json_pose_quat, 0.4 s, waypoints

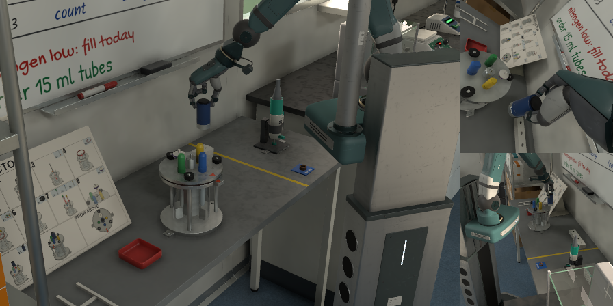R 231 469 311, 18 -2 -98, 13 99 0, 20, tips 13 22 124, 15 70 125, 7 45 63. Base. Camera -1306 891 956, 85 -28 -45, -30 -95 2
{"arm": {"position": [0.231, 0.469, 0.311], "rotation": [0.090, 0.063, 0.994, -0.006], "gripper": 0.020, "thumb": [0.013, 0.022, 0.124], "index": [0.015, 0.070, 0.125], "middle": [0.007, 0.045, 0.063]}, "base": [0.000, 0.000, 0.000]}

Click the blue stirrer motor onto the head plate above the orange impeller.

{"arm": {"position": [0.148, 0.518, 0.319], "rotation": [0.089, -0.026, 0.996, 0.001], "gripper": 0.005, "thumb": [0.017, 0.054, 0.113], "index": [0.021, 0.038, 0.112], "middle": [0.007, 0.044, 0.063]}}
